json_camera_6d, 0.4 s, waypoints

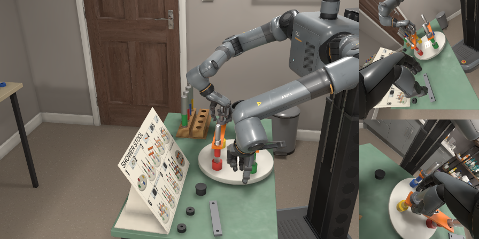R 181 -5 1619, 3 89 45, 98 7 -19, 39, tips 16 19 123, 26 74 124, 6 74 125, -13 40 67. L 193 165 1157, 2 89 46, 15 45 -88, 49, tips 17 -14 123, 27 -79 125, 6 -79 125, -13 -40 67. Base. Camera 916, -3 -89 -46
{"right": {"position": [0.181, -0.005, 1.619], "rotation": [0.199, -0.444, 0.874, 0.980, 0.066, -0.189], "gripper": 0.039, "thumb": [0.016, 0.019, 0.123], "index": [0.026, 0.074, 0.124], "middle": [0.006, 0.074, 0.125], "ring": [-0.013, 0.040, 0.067]}, "left": {"position": [0.193, 0.165, 1.157], "rotation": [0.989, -0.086, 0.120, 0.146, 0.449, -0.881], "gripper": 0.049, "thumb": [0.017, -0.014, 0.123], "index": [0.027, -0.079, 0.125], "middle": [0.006, -0.079, 0.125], "ring": [-0.013, -0.040, 0.067]}, "base": [0.000, 0.000, 0.000]}

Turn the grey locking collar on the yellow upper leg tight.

{"right": {"position": [0.181, -0.003, 1.622], "rotation": [0.427, -0.414, 0.804, 0.904, 0.173, -0.391], "gripper": 0.015, "thumb": [0.022, 0.063, 0.106], "index": [0.024, 0.052, 0.118], "middle": [0.006, 0.053, 0.116], "ring": [-0.013, 0.040, 0.064]}, "left": {"position": [0.193, 0.166, 1.157], "rotation": [0.989, -0.086, 0.120, 0.146, 0.449, -0.881], "gripper": 0.049, "thumb": [0.017, -0.014, 0.123], "index": [0.027, -0.080, 0.125], "middle": [0.006, -0.079, 0.125], "ring": [-0.013, -0.040, 0.067]}, "base": [0.000, 0.000, 0.000]}
